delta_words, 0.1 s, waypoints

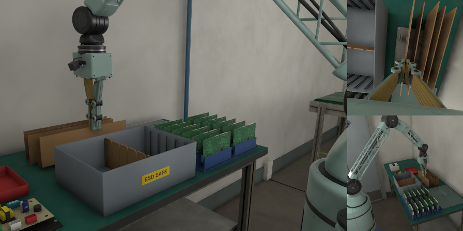R -264 288 1022, 0 100 0, -71 0 70, 2. Base. Camera 1160, 1 24 97, 100 -2 0

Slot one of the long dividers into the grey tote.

R right 4 up 69 near 4 tipaway 0 close 2 B500500500
